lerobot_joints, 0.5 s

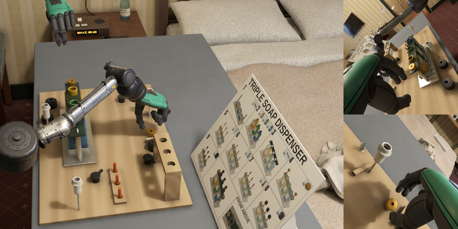R joints 88 10 -62 57 50 -67 22, 716 -6 56, 0 0 -100, 94 34 0, 39, tips 15 20 124, 23 74 125, 6 74 125, -10 40 66, -21 39 59. L joints 137 82 -111 100 143 -73 -66, 476 278 204, 13 -28 -95, -15 94 -30, 28, tips 15 -25 124, 24 -68 125, 7 -68 125, -10 -40 66, -21 -39 60. Torso joints 169. Base. Camera 483 -1174 902, 20 80 -56, 98 -22 4
{"right_j1.pos": 87.9, "right_j2.pos": 10.1, "right_j3.pos": -62.3, "right_j4.pos": 57.0, "right_j5.pos": 50.5, "right_j6.pos": -67.0, "right_j7.pos": 21.7, "right_grip.pos": 41, "right_thumb_x.pos": 15.0, "right_thumb_y.pos": 19.5, "right_thumb_z.pos": 124.3, "right_index_x.pos": 23.4, "right_index_y.pos": 73.9, "right_index_z.pos": 125.4, "right_middle_x.pos": 5.9, "right_middle_y.pos": 73.8, "right_middle_z.pos": 125.4, "right_ring_x.pos": -9.9, "right_ring_y.pos": 40.3, "right_ring_z.pos": 66.2, "right_little_x.pos": -21.0, "right_little_y.pos": 38.8, "right_little_z.pos": 59.3, "left_j1.pos": 136.6, "left_j2.pos": 81.6, "left_j3.pos": -110.7, "left_j4.pos": 100.0, "left_j5.pos": 143.5, "left_j6.pos": -72.6, "left_j7.pos": -66.3, "left_grip.pos": 29, "left_thumb_x.pos": 14.9, "left_thumb_y.pos": -25.0, "left_thumb_z.pos": 124.0, "left_index_x.pos": 24.2, "left_index_y.pos": -67.9, "left_index_z.pos": 125.5, "left_middle_x.pos": 6.6, "left_middle_y.pos": -68.0, "left_middle_z.pos": 125.3, "left_ring_x.pos": -9.9, "left_ring_y.pos": -40.1, "left_ring_z.pos": 66.1, "left_little_x.pos": -21.0, "left_little_y.pos": -38.7, "left_little_z.pos": 59.6, "t1.pos": 169.0, "forward.pos": 0.0, "left.pos": 0.0, "turn_left.pos": 0.0}

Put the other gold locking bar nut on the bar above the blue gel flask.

{"right_j1.pos": 87.0, "right_j2.pos": 9.9, "right_j3.pos": -62.6, "right_j4.pos": 56.7, "right_j5.pos": 50.0, "right_j6.pos": -66.0, "right_j7.pos": 21.8, "right_grip.pos": 33, "right_thumb_x.pos": 15.0, "right_thumb_y.pos": 26.5, "right_thumb_z.pos": 123.3, "right_index_x.pos": 23.4, "right_index_y.pos": 71.0, "right_index_z.pos": 124.4, "right_middle_x.pos": 5.9, "right_middle_y.pos": 70.8, "right_middle_z.pos": 124.4, "right_ring_x.pos": -9.9, "right_ring_y.pos": 40.3, "right_ring_z.pos": 64.1, "right_little_x.pos": -21.0, "right_little_y.pos": 38.8, "right_little_z.pos": 58.3, "left_j1.pos": 136.6, "left_j2.pos": 81.7, "left_j3.pos": -110.6, "left_j4.pos": 100.1, "left_j5.pos": 143.4, "left_j6.pos": -72.6, "left_j7.pos": -66.2, "left_grip.pos": 29, "left_thumb_x.pos": 15.0, "left_thumb_y.pos": -24.8, "left_thumb_z.pos": 124.0, "left_index_x.pos": 24.2, "left_index_y.pos": -67.9, "left_index_z.pos": 125.5, "left_middle_x.pos": 6.6, "left_middle_y.pos": -68.1, "left_middle_z.pos": 125.3, "left_ring_x.pos": -9.9, "left_ring_y.pos": -40.1, "left_ring_z.pos": 65.8, "left_little_x.pos": -20.7, "left_little_y.pos": -38.7, "left_little_z.pos": 59.7, "t1.pos": 169.0, "forward.pos": 0.0, "left.pos": 0.0, "turn_left.pos": 0.0}
